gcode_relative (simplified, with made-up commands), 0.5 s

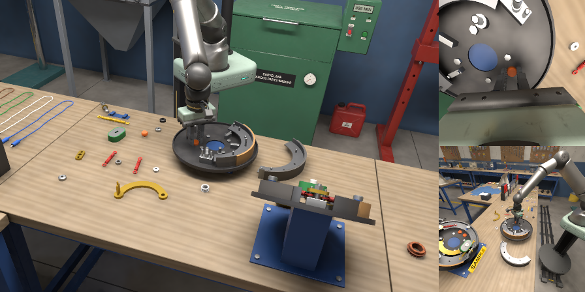R 450 -340 852, 1 -1 -100, -11 -99 1, 20. Base. Camera 1275 -892 1507, -65 51 -56, 58 81 7

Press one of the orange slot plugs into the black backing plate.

G91 G1 X0.2 Y-0.1 Z16.4 A0.0 B0.0 C0.0 S0.3
